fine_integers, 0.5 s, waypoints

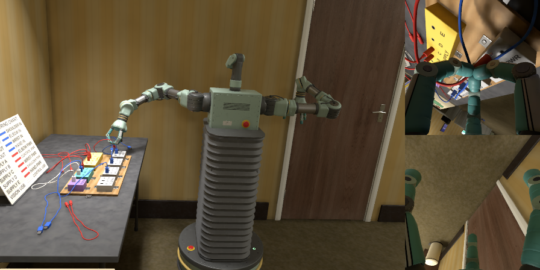R 232 -474 273, 0 0 -100, 100 0 0, 142, tips 0 -82 147, 71 41 147, -71 41 147. L 78 688 99, -45 27 -85, 74 -43 -53, 1, tips 0 10 130, 8 -1 134, -8 -1 134. Base. Camera -1798 362 719, 96 -10 -27, -9 -99 7
23158,-47397,27348,-22186,-22214,36,14210,0,-8184,14667,7072,4081,14673,-7072,4082,14673,7830,68849,9947,-22847,-13153,3703,150,0,957,13001,850,-107,13373,-804,-106,13387,0,0,0

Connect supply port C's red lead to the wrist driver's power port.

23157,-47351,27371,-22184,-22212,26,14210,0,-8180,14669,7068,4079,14675,-7068,4079,14675,7880,67661,8501,-22856,-13140,3713,0,0,697,12824,-447,280,12456,467,281,12536,5,9,1
